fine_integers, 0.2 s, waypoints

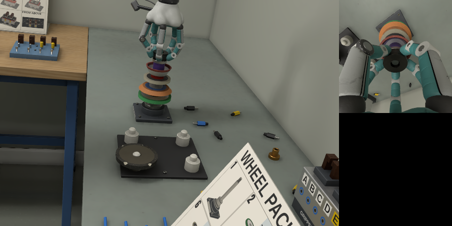R 677 64 1018, 0 0 -100, 94 -34 0, 36, tips 0 -26 146, 25 -7 146, 15 21 146, -15 22 146, -25 -8 146. Base. Camera 45 -884 1384, 53 73 -43, 84 -53 14
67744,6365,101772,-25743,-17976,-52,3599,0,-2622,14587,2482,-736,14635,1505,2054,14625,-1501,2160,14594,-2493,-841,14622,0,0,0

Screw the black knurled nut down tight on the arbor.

67707,6317,101867,-29137,-11733,-35,2151,0,78,12989,-1220,213,12029,-690,-946,12031,519,-971,12097,1162,401,11945,-4,4,-4
